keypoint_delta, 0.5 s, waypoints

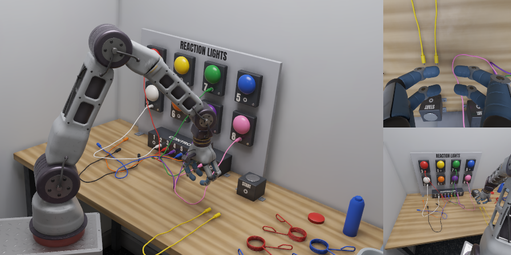R 93 778 1374, 7 99 8, -75 0 66, 22, tips 18 -19 131, 18 19 131, -18 19 131, -18 -19 131. Base. Camera 893, 3 39 92, 100 -8 0

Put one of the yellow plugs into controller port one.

R490574437482502484490502479t500500500i500500500m500501500r500500500 B500500500
